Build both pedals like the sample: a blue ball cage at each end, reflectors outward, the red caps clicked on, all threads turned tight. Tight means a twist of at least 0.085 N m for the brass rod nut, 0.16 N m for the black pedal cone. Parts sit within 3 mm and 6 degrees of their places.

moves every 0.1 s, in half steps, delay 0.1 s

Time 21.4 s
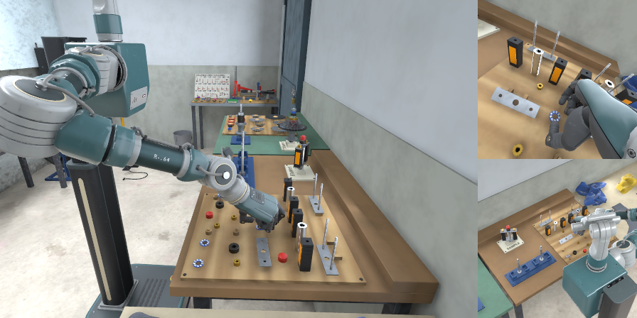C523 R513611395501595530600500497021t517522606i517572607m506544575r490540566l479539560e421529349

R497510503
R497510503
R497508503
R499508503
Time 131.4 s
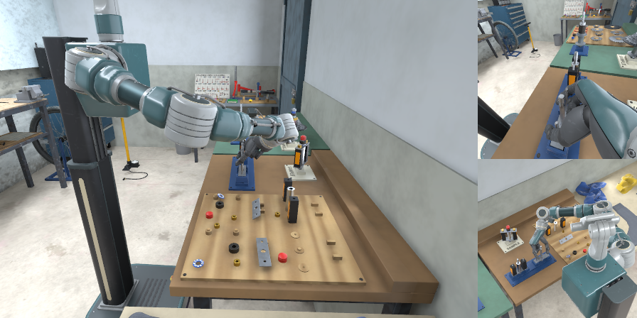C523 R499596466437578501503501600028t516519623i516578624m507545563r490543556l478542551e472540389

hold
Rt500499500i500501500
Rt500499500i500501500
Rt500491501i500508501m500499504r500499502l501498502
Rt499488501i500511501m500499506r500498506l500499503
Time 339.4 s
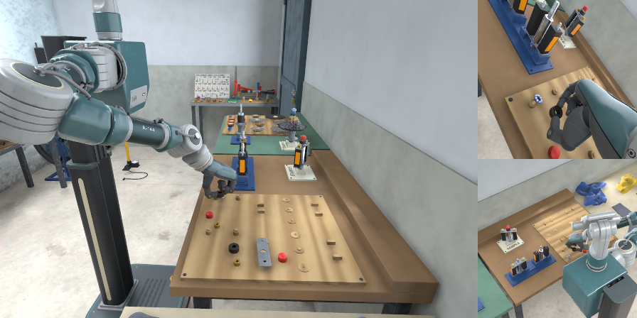C523 R486604422501600500586500550008t518530606i518563608m507544564r490541558l479540552e421523349

R513416571500470500500
R517428585500464500500m500501499r500501499l500501499
R519438593500458500500e583458532
R520446601500456500500
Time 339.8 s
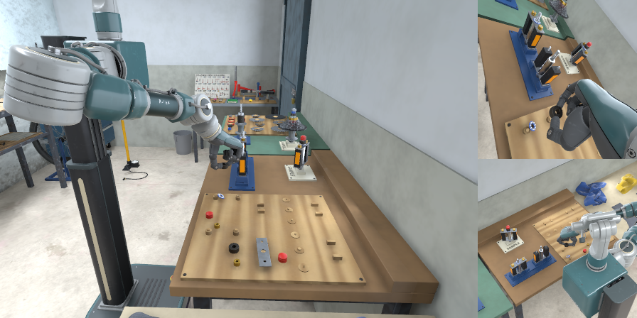C523 R489588436501600500573500568009t518530606i518563608m507545563r490542557l478541551e429518351

R522452604500454500500r499501499
R520460605500454500500
R521464607500452500500
R520470610500452500500e589480578
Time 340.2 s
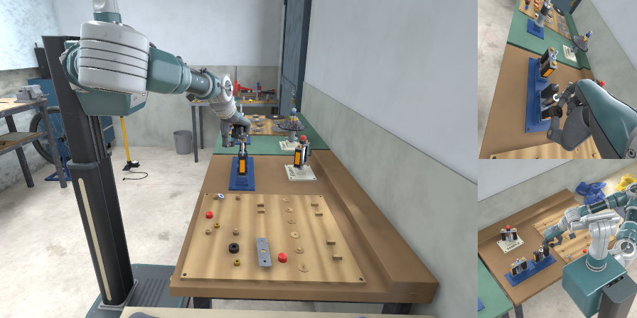C523 R494578457501600499547500588009t518530606i518563608m507545563r490543556l478542551e449509362

R522476609500452500500e585492584
R523480611500452500500e578504587
R521486612502450499500e574520594
R520494610502450499500
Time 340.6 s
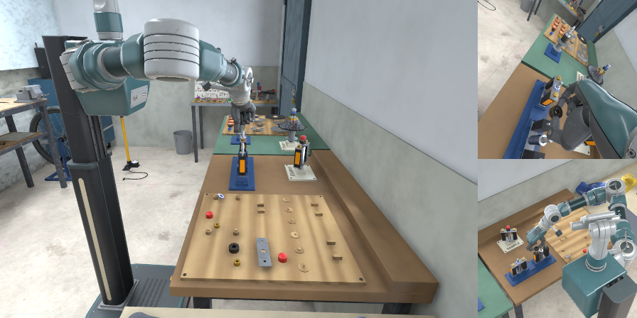C523 R499574480500600499513501599009t518530606i518563608m507545563r489543556l478542551e468507380

R519500603502454499500
R514514588500460500500
R512520569500470500500
R508526541501482497500e517526547
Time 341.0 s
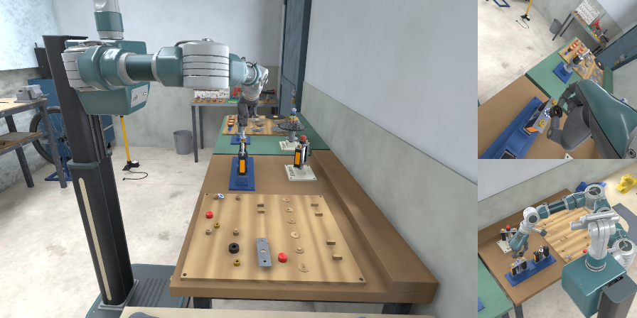C523 R503575500500600499482501598009t518530606i518563608m507545563r489543556l478542551e480514400

R501526517501492497500e507518521
R499518503e503510505
hold
R499498503
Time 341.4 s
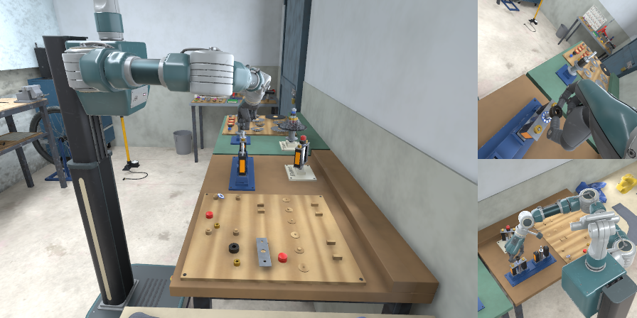C523 R504579503501600499476501597009t518530606i518563608m507545563r489543556l478542551e482518407

hold
hold
R499502503
R501504502
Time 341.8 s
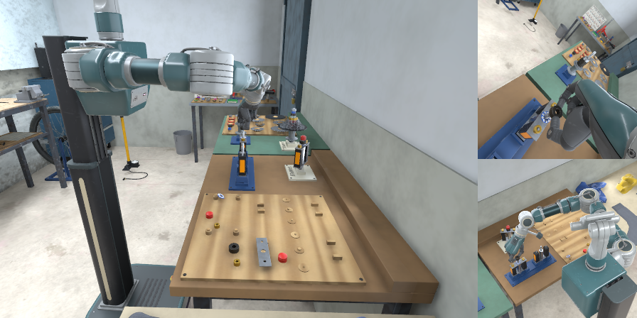C523 R504579503501600499476501597009t518530606i518563608m507545563r489543556l478542551e482518407

R501506502
R498506501
R496506502
R498506501
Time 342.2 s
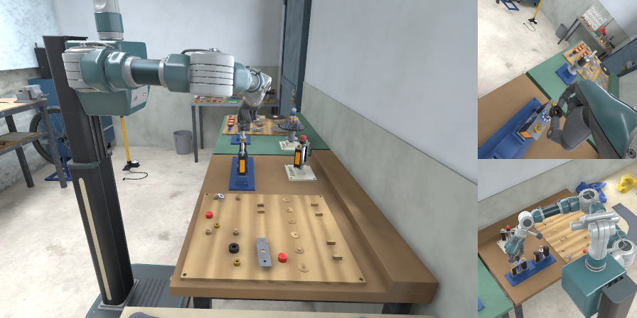C523 R505581503501600499476501597009t518530606i518563608m507545563r489543556l478542551e482519407

R499506503
R499506503
R498508501t499505498r500501500
R498512501
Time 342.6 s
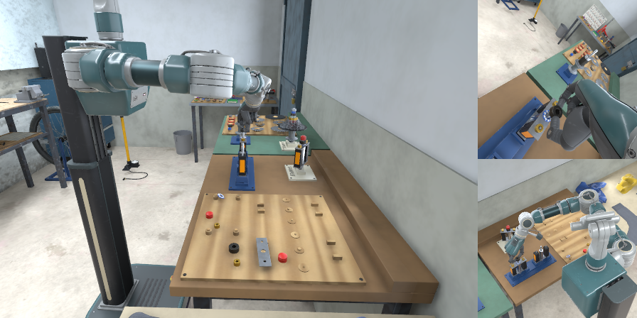C523 R505582503501600499476501597009t518530606i518563608m507545563r489543556l478542551e483520407

R499512503
R499512503
R499512503
R499512503
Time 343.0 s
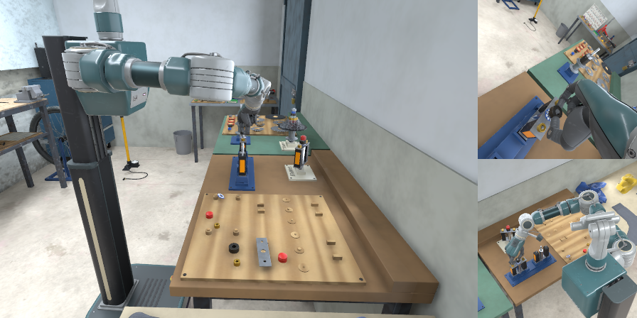C523 R505584503501600499476501597009t518530606i518563608m507545563r490543556l478542551e482521407

R499510503
R499498503
hold
hold
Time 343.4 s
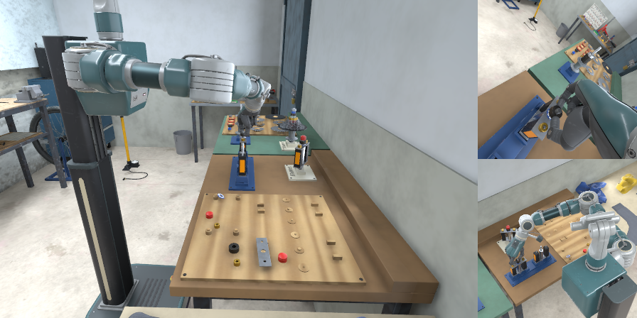C523 R505585503501600499476501597009t518530606i518563608m507545563r490543556l478542551e482522407

R498500501
hold
hold
hold
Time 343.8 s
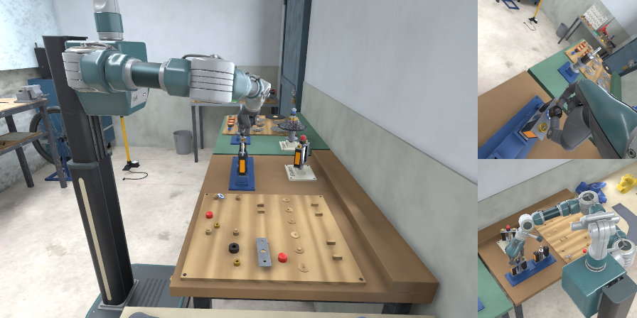C523 R505585503501600499476501597009t518530606i518563608m507545563r490543556l478542551e482522407

hold
R499504503
hold
R498506501
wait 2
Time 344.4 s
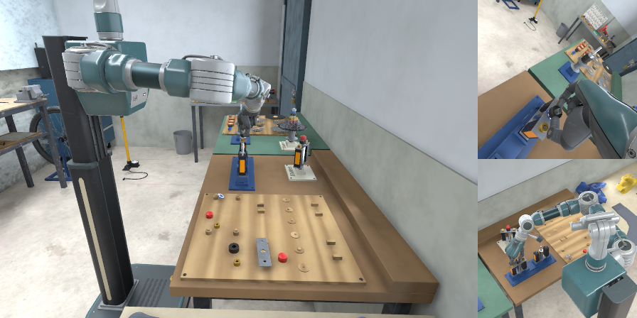C523 R505586503501600499476501597009t518530607i518563608m507545563r490543556l478542551e482522407

R500502500499520503500
R500502500498540501500e499468487
R500502500500552500500e496442486
R499502498500556500500
